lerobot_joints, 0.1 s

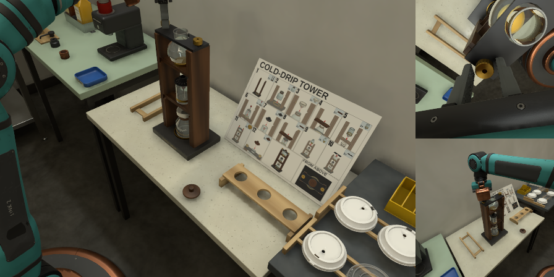R joints 1 7 76 0 96 -129, 725 -14 402, 0 -1 -100, -79 -61 0, 33. Base. Camera -48 -600 804, 65 37 -67, 50 -87 0
{"j1.pos": 1.1, "j2.pos": 7.3, "j3.pos": 76.4, "j4.pos": -0.3, "j5.pos": 96.1, "j6.pos": -128.7, "grip.pos": 30, "forward.pos": 0.0, "left.pos": 0.0, "turn_left.pos": 0.0}

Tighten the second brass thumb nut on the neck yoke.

{"j1.pos": 1.1, "j2.pos": 7.2, "j3.pos": 76.5, "j4.pos": -0.3, "j5.pos": 96.0, "j6.pos": -159.2, "grip.pos": 30, "forward.pos": -0.2, "left.pos": 0.1, "turn_left.pos": 0.0}
